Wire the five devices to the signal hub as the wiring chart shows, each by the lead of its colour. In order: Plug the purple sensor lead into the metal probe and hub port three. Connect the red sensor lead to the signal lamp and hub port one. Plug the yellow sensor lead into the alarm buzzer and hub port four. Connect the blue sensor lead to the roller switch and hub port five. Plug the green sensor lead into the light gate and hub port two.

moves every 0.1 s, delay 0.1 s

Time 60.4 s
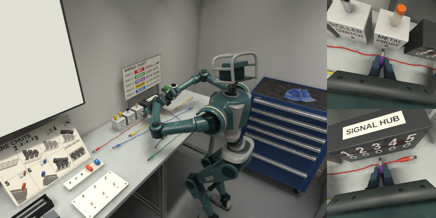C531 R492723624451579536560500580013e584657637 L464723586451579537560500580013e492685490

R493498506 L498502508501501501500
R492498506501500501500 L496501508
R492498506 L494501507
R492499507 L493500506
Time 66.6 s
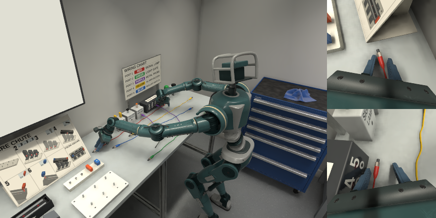C531 R505729641518579559596500471062e568669617 L392730497444579475459500591032e492682481

hold
hold
R500502500500500500460 L500503499500500500468
R500502500500500500460
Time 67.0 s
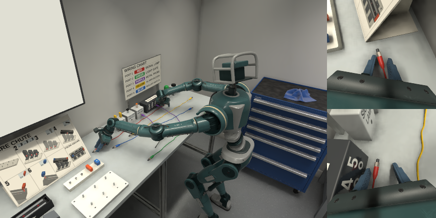C531 R505729641518579559596500471061e568669617 L392730497444579475459500591028e492682481

R500502500500500500460
R499502500500500500460
R499502500500500500460
R499502501499500500466
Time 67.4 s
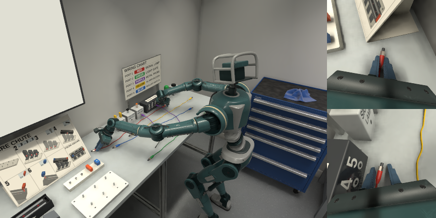C531 R505729640518579559596500470021e568669617 L393730497444579475458500591013e492682481

hold
hold
hold
hold
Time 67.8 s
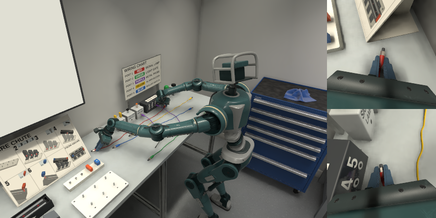C531 R505729641518579558596500470013e568669617 L393730497444579474458500591013e492682481

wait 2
R500496500 L499496502
R502489499500499499500 L501488501500501500500
R506476497500497500500 L507474498500502500500
R511466493500495500500 L515463496500504500500
R516460491500494500500 L522457495500506500500e507485461
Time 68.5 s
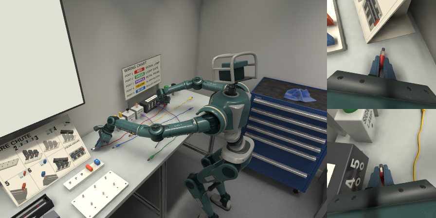C531 R507722640516579559596500474013e571661622 L394722497443579476461500592013e493679473

R520458489500492500500 L526457495500507500500e510483460
R522456488500491500500 L529457495500508499500
R522457487500492500500 L531458495500508499500
R523461488500492499500e523464508 L533461498500508500500
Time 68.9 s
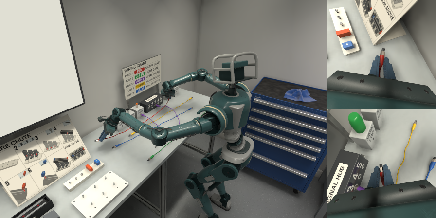C531 R517701634507579561599501488013e581647631 L408701495441579483473500596013e498673457

R525467488500491499500e524462505 L537466501500508500500
R527471489500491499500e526468506 L542471505500508499500
R527476490499492499500e527471504 L544475509500508499500
R525481493499492500500e527476505 L546481515499508500500
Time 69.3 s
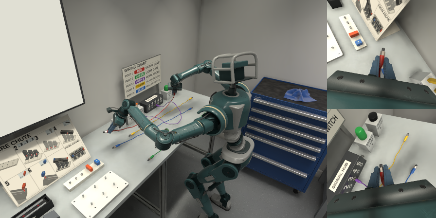C531 R527689629500579562600500500013e593632633 L423689496439579490483499599013e504670446

R523485495500491500500 L546485519499508500500
R521489497500491499500 L545489524500508499500
R519492500500492499500 L543492528500508499500
R516496503500492500500 L541495532500508499500
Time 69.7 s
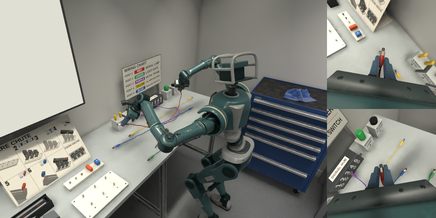C531 R538682627491579561599500515013e603627637 L446683507438579498497500600013e506669443

R513499505500491500500 L540498536500508499500
R510502506499491500500 L537502538500508500500
R508505508499491500500 L535506540500508500500
R506509510500491500500 L532510541500508500500e486500526
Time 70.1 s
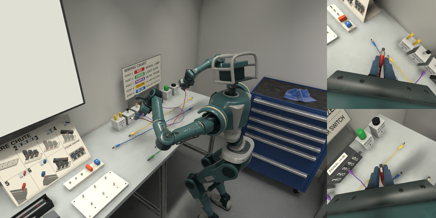C531 R542683630483579559596500527013e612629643 L461683521438579505507500600013e501669451

R504513512500491500500 L529513542500508499500e486499528
R501516513500491500500 L526516543500508499500
R500517513500491500500e513517513 L525518544500508500500
R498519515500491500500e512519513 L523520544500508500500
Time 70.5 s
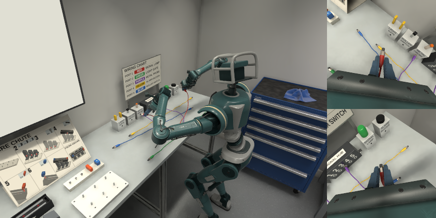C531 R544689636474579556591500542013e618634648 L475690543440579513521500598013e495670465

R497520516500491500500 L521521544500508500500
R495521517500491500500 L518522545500508500500
R493521517500491500500 L516522546500508500500
R491521519500491500500 L514522546501508500500
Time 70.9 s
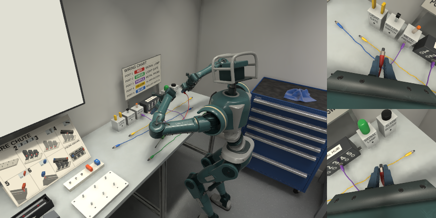C531 R542698643468579552585500552013e623642653 L482699560442579519531500595013e491674482

R490521520500491501500 L512522546501508500500
R489521520499491501500 L511523547500508500500
R487521521500491500500 L509522548500508500500e503508535
R485522522500491500500 L506522548501508500500e505506534
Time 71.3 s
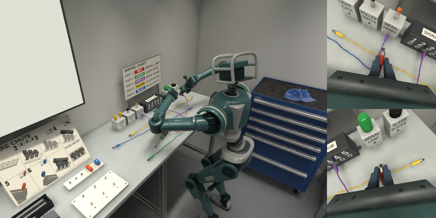C531 R536708653460579547576500565013e626649655 L489710584445579527544500590013e492679499

R483521522500491500500 L502522546501508500500
R482519521500491501500e497509502 L498521541501508500500
R482518519500492501500e494507501 L494518534501507500500
R482515516500492500500 L489515526501507500500
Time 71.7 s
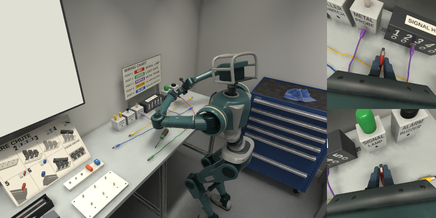C531 R529716661455579541568500574013e624653656 L489718600448579532553500585013e495682511

R482512513500493500500 L485513518500506500500
R486509509500495501500 L487509510500505500500
R492505505500497501500 L491505505
R497502502 L495502502
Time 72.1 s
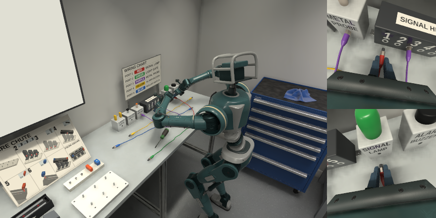C531 R523722667451579537561500580013e621656656 L484724607451579537560500580013e496684513

L498500501
L500499500500501500500
R500500500 L500499500
hold
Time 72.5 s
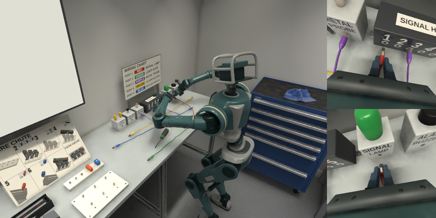C531 R522722667450579537560501580013e621656656 L483724608451579537560500580013e496684513

R499500501
R497500502 L499500501
R495500504 L497500502501500501500
R493500507 L496499504
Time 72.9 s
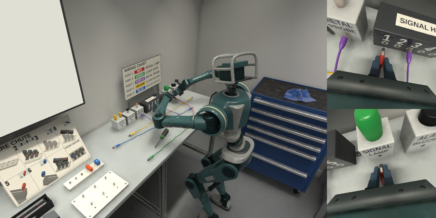C531 R521722668451579537560501580013e619657656 L482724608451578538560500580013e496684513

R492500509501499501500 L494500504
R492500508 L494499505
R492500507 L494499505
R492499506 L494500505
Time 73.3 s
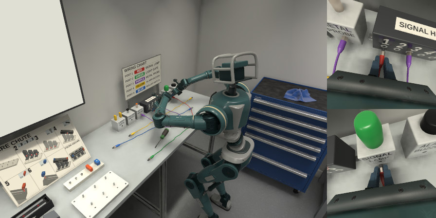C531 R517722671450578537559500580013e617658656 L480723610450578538560500580013e496683515

R492500506 L493500505
R491500507 L491500507
R489500508 L489500509501500501500
R487501510 L489501509
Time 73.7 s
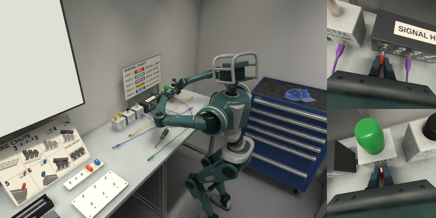C531 R516722672451579536560500580013e615658655 L478723612451579537560500580013e497683517

R486501511 L490501509
R488501510e494499498 L493501506502501501500
R490501508 L495501504
R493501506 L499500502
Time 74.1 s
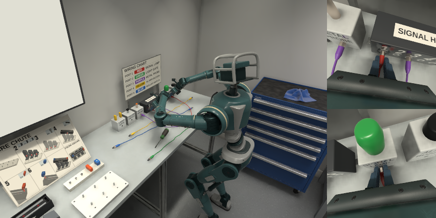C531 R516722672452580536560500580013e614657655 L477723612451579537560500580013e497683517

R496501503 L502500500
R496501503 L502500499
R496500503
hold
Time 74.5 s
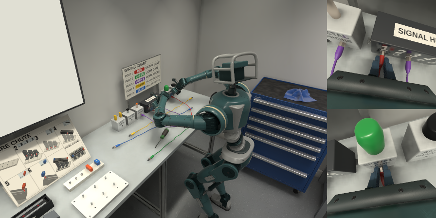C531 R516722672450579537560500580013e615657655 L477723612450578539561499580013e496684516

hold
R493500505
R491501507 L501500500
R488501510
R485501512 L501500501
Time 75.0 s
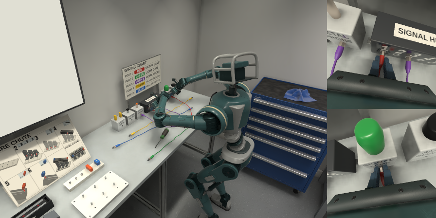C531 R516722672451580536560500580013e614657655 L477723612450578539561499580013e497684516

R484501513 L501500501
hold
R487501511 L500500502
R490501508
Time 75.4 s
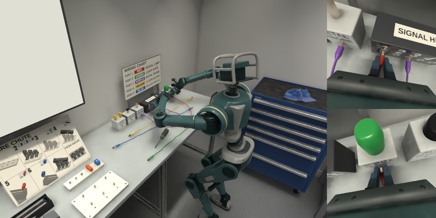C531 R516722672452580536560500580013e614657655 L477723612450578538560500580013e497684516

R493501506 L499500502
R495501503
R496500503
hold
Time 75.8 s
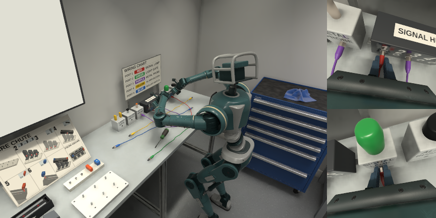C531 R516722672450579537560500580013e615658655 L477723612450578538560500580013e497683516

hold
R493500505
R490500507
R487501509
R485501512
